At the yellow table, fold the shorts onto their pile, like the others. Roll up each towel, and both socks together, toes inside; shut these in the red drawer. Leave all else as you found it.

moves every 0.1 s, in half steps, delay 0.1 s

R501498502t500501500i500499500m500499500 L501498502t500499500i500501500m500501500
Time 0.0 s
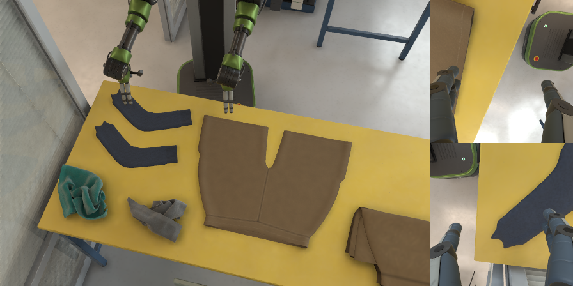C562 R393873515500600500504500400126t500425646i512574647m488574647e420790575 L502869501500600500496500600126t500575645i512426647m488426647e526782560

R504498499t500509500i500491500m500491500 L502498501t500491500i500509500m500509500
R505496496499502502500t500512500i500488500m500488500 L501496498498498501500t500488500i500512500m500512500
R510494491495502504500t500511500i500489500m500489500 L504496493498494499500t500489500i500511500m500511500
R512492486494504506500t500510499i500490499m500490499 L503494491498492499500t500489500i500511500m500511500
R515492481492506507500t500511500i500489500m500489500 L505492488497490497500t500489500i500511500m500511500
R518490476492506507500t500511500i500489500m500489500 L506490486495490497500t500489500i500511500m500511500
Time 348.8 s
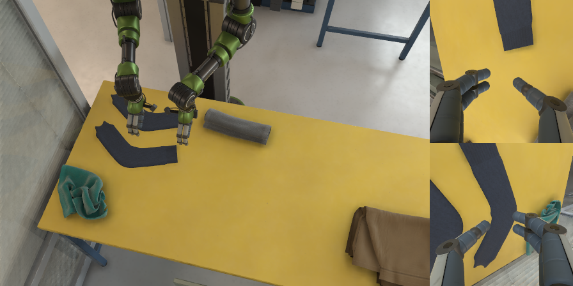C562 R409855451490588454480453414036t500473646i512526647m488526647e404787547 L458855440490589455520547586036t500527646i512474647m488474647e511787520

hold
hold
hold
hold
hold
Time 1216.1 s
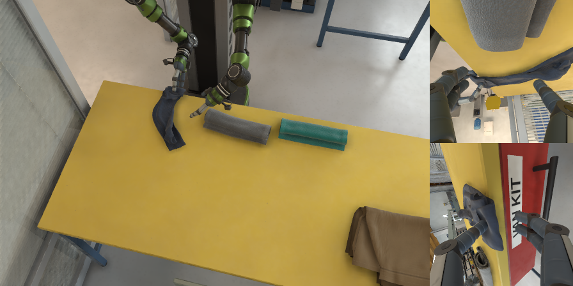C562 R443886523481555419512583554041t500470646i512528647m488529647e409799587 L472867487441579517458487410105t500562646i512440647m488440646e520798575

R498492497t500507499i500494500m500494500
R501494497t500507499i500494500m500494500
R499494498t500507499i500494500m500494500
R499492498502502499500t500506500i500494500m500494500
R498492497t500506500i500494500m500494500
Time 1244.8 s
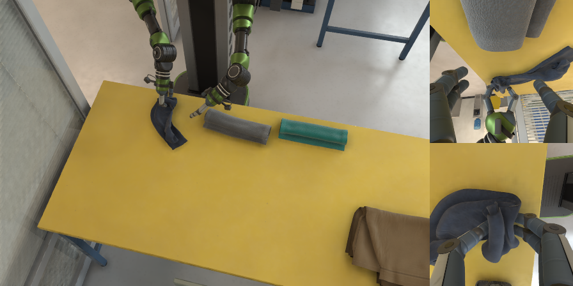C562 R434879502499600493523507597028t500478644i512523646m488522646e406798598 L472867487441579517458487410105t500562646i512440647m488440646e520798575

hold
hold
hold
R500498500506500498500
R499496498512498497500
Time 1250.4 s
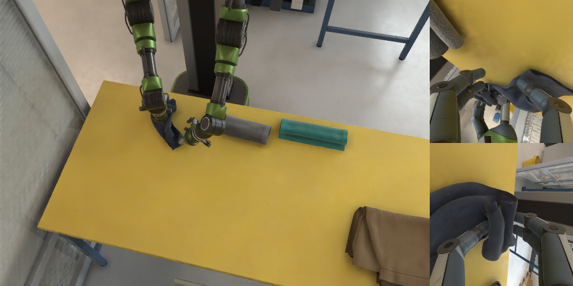C562 R434874494503568573502427568031t500476645i512524646m488523646e419788544 L458879464466571562438532429050t500533645i512467647m488466647e505783511

L500500504
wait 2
Lt500502500
hold
Lt500503500
R499496503497500499500 L498500504501500497500
R499494503496500500500 L493500504t500503501
R499494503491500501500 L488500503
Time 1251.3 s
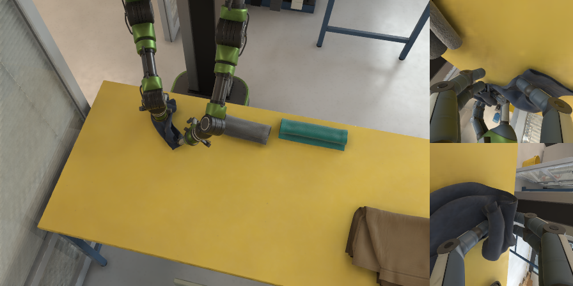C562 R434874494503568573502427568031t500476645i512524646m488523646e419788544 L457879464466571561438532429049t500533645i512467647m488466647e505783511

R499494503489500502500 L483500503t500504501
R499494503488500500500 L481502503501500497500
R499494503490500499500 L481502503
R499494503491500501500 L481502503t500505501
R499496503493500500500 L482502505
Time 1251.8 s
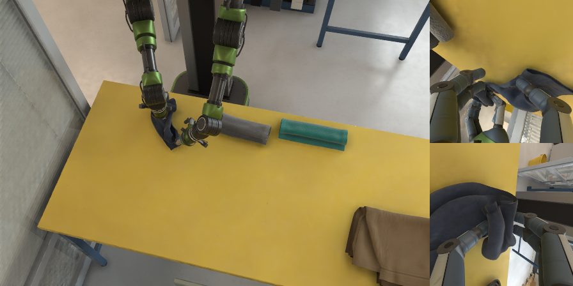C562 R434873494502573568503432573031t500476645i512524646m488523646e418791549 L454879464467571561438532429049t500532645i512467647m488466647e503781509

L480502506
R500498500497500499500 L481502507t500506501
L481502507t500507501
R498500501498500501500 L481502507
L479502508
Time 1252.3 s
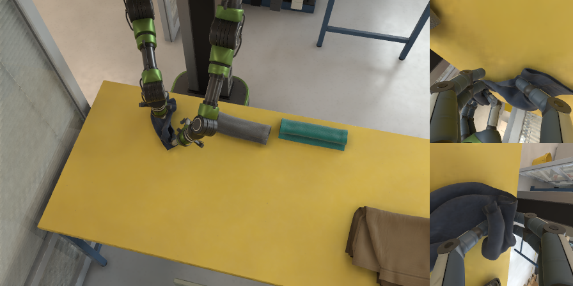C562 R434872494502576565503435576031t500476645i512524646m488523646e418792552 L450879463467572561438532428049t500532645i512467647m488466647e500778505

R498500501497500499500 L480502510t500508501
L483502511
L488502510t500509501
L492502510
hold
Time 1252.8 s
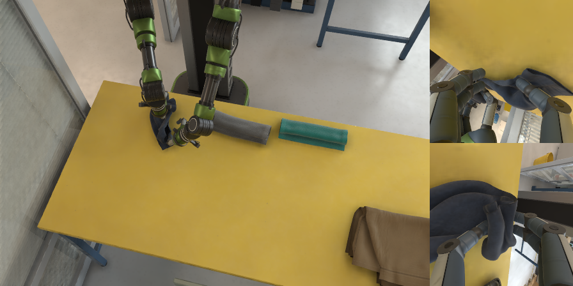C562 R434872494502577564503436576031t500476645i512524646m488523646e418792552 L446879463466572561438532428049t500532645i512467647m488466647e498775503

Lt500509501
hold
Lt500510501
hold
R500500500498500501500m500501500 Lt500511501e499504503
R500500496492502503500t500497500i500503500m500504500 L501500509
R499502491485502502500t500494500i500505500m500507500
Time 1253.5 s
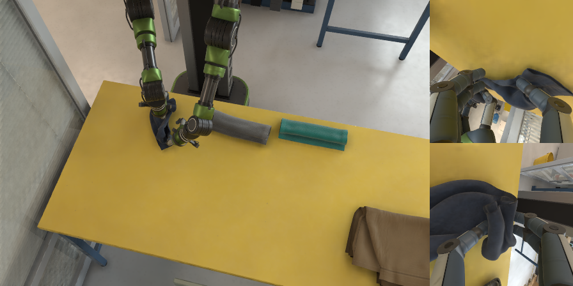C562 R434872494502577564503436577031t500476645i512524646m488523646e418792553 L446879463466572561438532428049t500533645i512467647m488466647e497774502

R500504488475500502500t500493500i500506500m500507500 L501500509
R499504487469500500500 L501500509t500510502
R499504487466500503500
R498500485463500502500
R498498485459498502500 Lt500508501
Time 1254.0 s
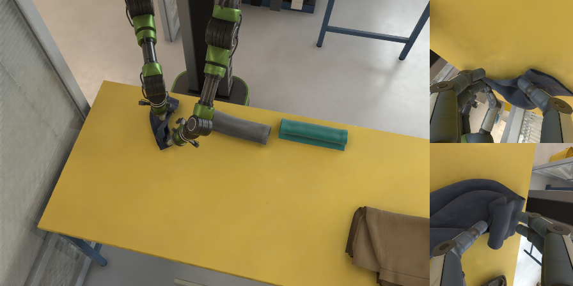C562 R434873491502586551504449586045t500468645i512530646m488530646e417795560 L446878463466572561438532428052t500536646i512467647m488466647e498777504

R499496487456498502500
R500494488456496502500 Lt500507500
R500492488456498502500
R499492487457498503500 Lt500506500
R499492487459498502500
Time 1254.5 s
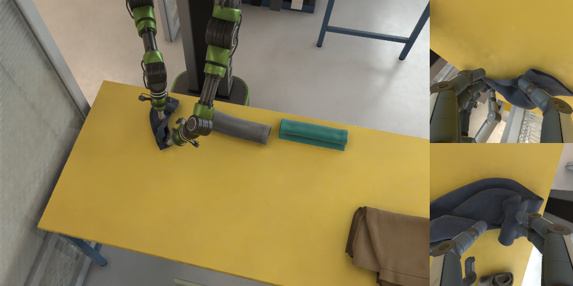C562 R433873487500598519503481598045t500468645i512531646m488530646e414799577 L446878463466572561438532428053t500536646i512467647m488466647e498777504

R499494484461498501500 Lt500505501
R499494484461498501500
R499494484462498500500 Lt500504501
R501494483465498501500
R500496481467498500500
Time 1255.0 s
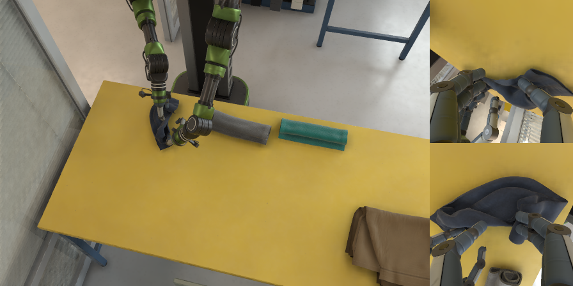C562 R433872483499600494502506600045t500468645i512531646m488531646e411799585 L446878463466572561438532428052t500536646i512467647m488466647e498777504

R500496481471498499500 Lt500504500
R500496481474498500500
R498498482477498501500 Lt500503500
R499498484479498501500
R499498484481498500500
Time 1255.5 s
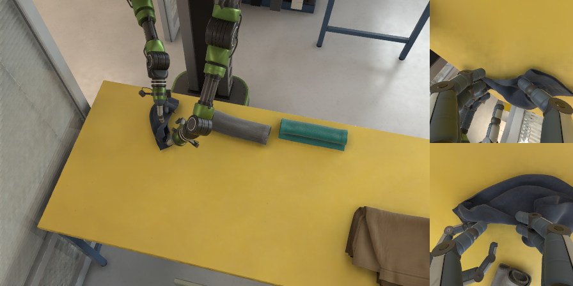C562 R433871478500596473500527596045t500468645i512531646m488531646e410799590 L446878463466572561438532428052t500536645i512467647m488466647e498777504

R501498483484498501500 Lt500502501
R499498484486498500500
R501500487488498500500
R502498492
Lt500502500
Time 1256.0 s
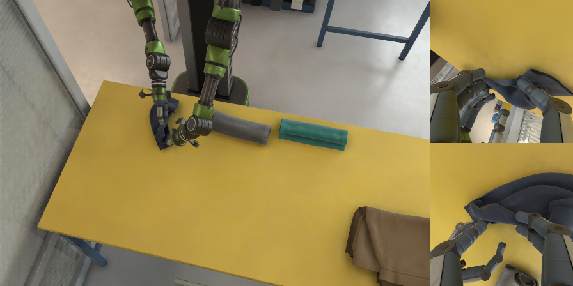C562 R433871474500592462499538592045t500468645i512531646m488531646e410799590 L446878463466572561438532428052t500535646i512467647m488466647e498777504

R500498500
Lt500501500
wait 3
R499494503t500494500i500506500m500506500 L504492507t500507500i500495500m500495500
R500486504503502501500t500486500i500514500m500514500 L507482507t500517500i500486500m500486500
R499474510504504500500t500481500i500519500m500519500 L511470507t500529499i500478500m500479500
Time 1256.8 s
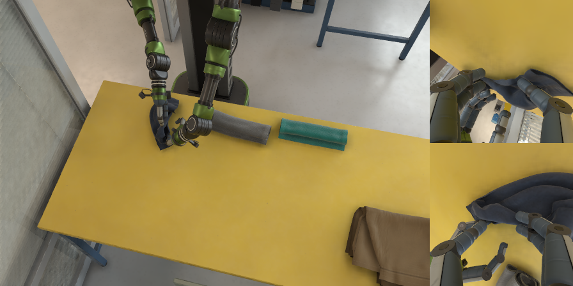C562 R433870474500592461499539592047t500467645i512532646m488531646e410799591 L446878463467572561438532428053t500536645i512466647m488466647e498777504

R500468514506504498500 L518462505t500533497i500477500m500477500
R500472519509506499500 L526462507498500501500t500516499
R500480522512506500500m500503500 L533468510497498502500t500502500
R500488526512506500500 L540474515493494507500t500494501
R499494529513506499500 L547478518489492509500t500495501
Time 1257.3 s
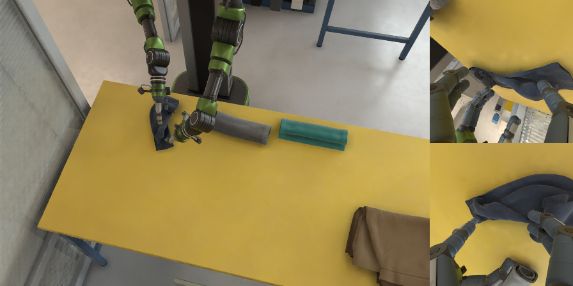C562 R433865476499594466502534594084t500449645i512550646m488550646e409799592 L449872464467572561438532428110t500567645i512440647m488440647e503786516

R500496533513508499500 L553480523486490511500
R501496535516508499500 L555482527484490512500
R501498539516508499500 L553484531482490513500
R502498541516508499500 L549486533481488515500
R502500541516508499500 L544490536481488512500
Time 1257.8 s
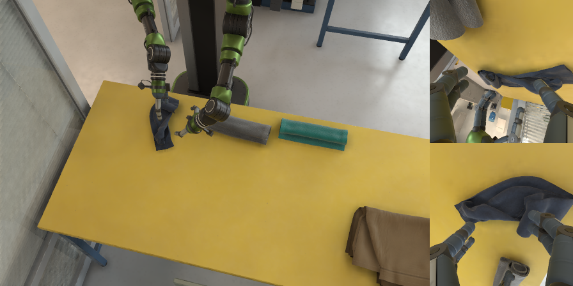C562 R433865484498597477508523597085t500448645i512550646m488550646e408799595 L461868469456575549442518421106t500562645i512439647m488439647e514796538

R501498539516508499500 L538492537481488512500
R502498537517508497500 L532494539482490509500
R504498536517510496500 L528496541482490509500
R504500533515510498500 L524496546482488509500
R504500533515510498500 L525498551483488506500
